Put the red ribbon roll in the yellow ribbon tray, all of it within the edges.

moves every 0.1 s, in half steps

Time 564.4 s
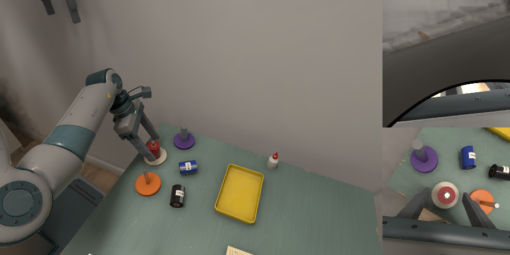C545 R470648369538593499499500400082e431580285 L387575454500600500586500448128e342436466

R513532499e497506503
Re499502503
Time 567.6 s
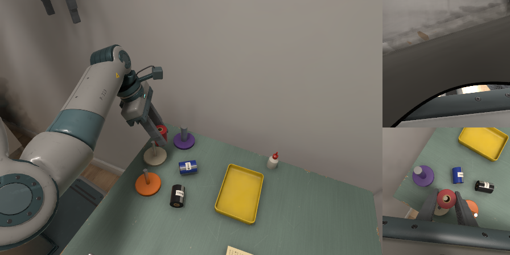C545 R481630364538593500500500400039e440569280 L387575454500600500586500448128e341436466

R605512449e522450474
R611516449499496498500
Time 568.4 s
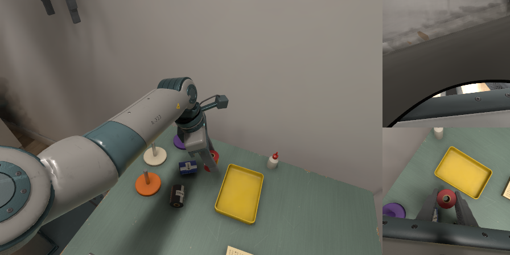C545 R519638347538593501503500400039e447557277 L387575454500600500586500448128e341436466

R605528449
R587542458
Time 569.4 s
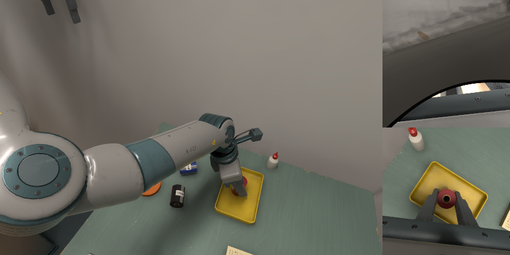C545 R538654338538592501505500400039e452561284 L386575454500600500586500448128e341436466

hold
R496498501500500500527
hold
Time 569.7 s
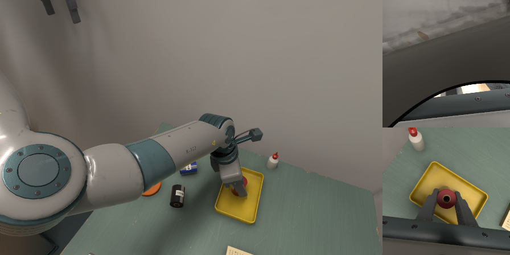C545 R538654338538592501505500400050e452561284 L387575454500600500586500448128e341436466

hold
hold
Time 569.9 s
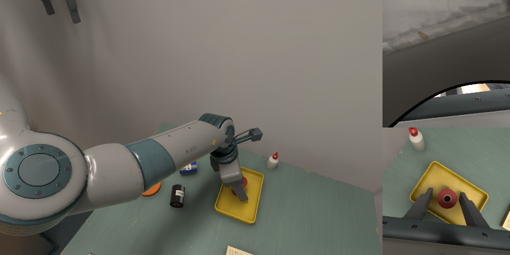C545 R538654338538592501505500400066e452561284 L387575454500600500586500448128e341436466

R495486498500500500506
R489470498
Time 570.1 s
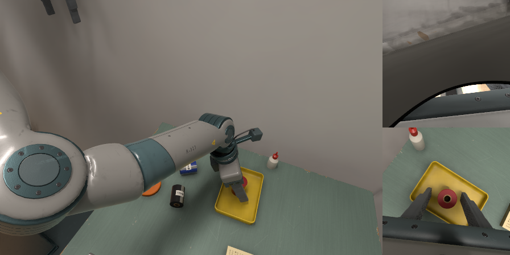C545 R538654338538592501505500400072e452561284 L387575454500600500586500448128e341436466

R482444498500500500511
R473422497
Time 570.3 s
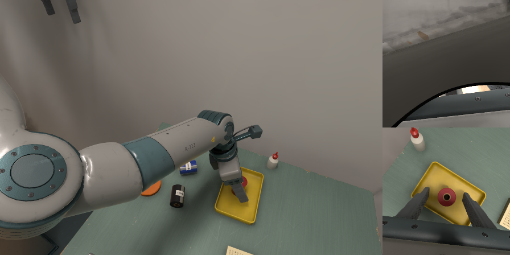C545 R537650338538592501505500400083e452559282 L387575454500600500586500448128e341436466

R470406499502500499511
R465400498
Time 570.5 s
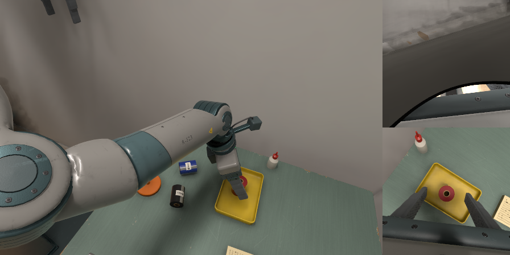C545 R535642338538592502505500400094e451554278 L387575454500600500586500448128e341436466

R467406498500500500506
R471418498e499462475
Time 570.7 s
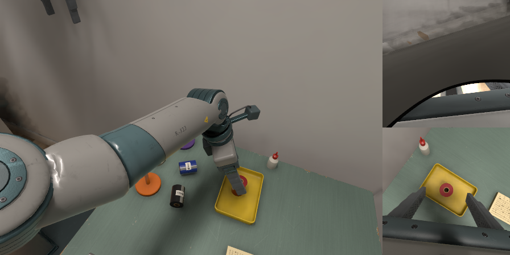C545 R532634337539592502505500400100e450551275 L386575454500600500586500448128e341436466

R480442499e502470484
R489466500e504482494
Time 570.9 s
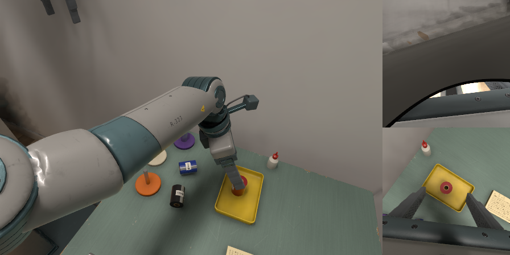C545 R530628337539592502505500400100e450548273 L386575454500600500586500448128e341436466

hold
hold
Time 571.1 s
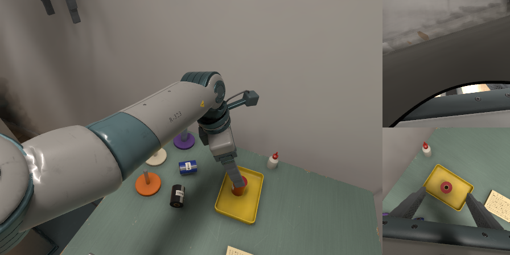C545 R530627338538592502505500400100e450547272 L387575454500600500586500448128e341436466

hold
hold
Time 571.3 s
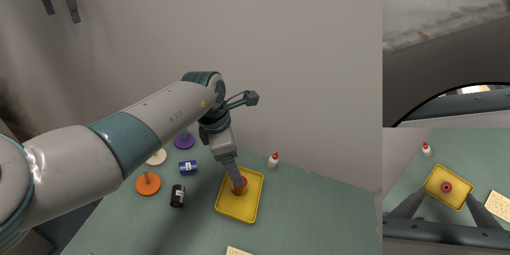C545 R530627337538592502505500400100e450547272 L387575454500600500586500448128e341436466

hold
hold
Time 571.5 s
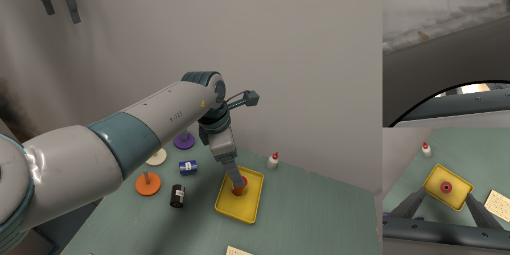C545 R530627337538592502505500400100e450547272 L387575454500600500586500448128e341436466

hold
R497498499
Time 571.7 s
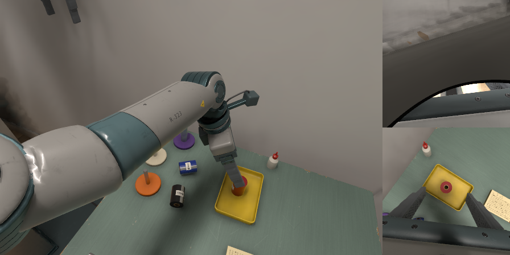C545 R530627337538592502505500400100e450547272 L387575454500600500586500448128e341436466

hold
hold
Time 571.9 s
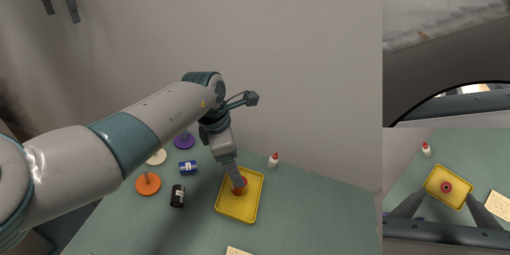C545 R530627337538592502505500400100e450547272 L387575454500600500586500448128e341436466

done
